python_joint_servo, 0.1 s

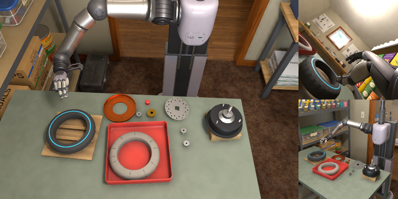R joints 142 68 -40 66 85 -79 -139, 424 -563 142, 76 18 -63, 61 14 78, 52, tips 13 7 104, 20 71 105, 6 72 105, -9 34 55. Torso joints 830. Base. Camera 1026 -167 984, -58 -3 -81, -5 100 0
arm.servo_j([2.486, 1.195, -0.695, 1.158, 1.477, -1.375, -2.422])
arm.gripper.move(0.052)
arm.move_thumb(0.013, 0.007, 0.104)
arm.move_index(0.020, 0.071, 0.105)
arm.move_middle(0.006, 0.072, 0.105)
arm.move_ring(-0.009, 0.034, 0.055)
torso.move(0.830)
base.move(0.000, 0.000, 0.000)

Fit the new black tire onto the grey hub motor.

arm.servo_j([2.315, 1.303, -0.441, 1.079, 1.386, -1.317, -2.439])
arm.move_index(0.020, 0.072, 0.105)
arm.move_ring(-0.009, 0.034, 0.054)
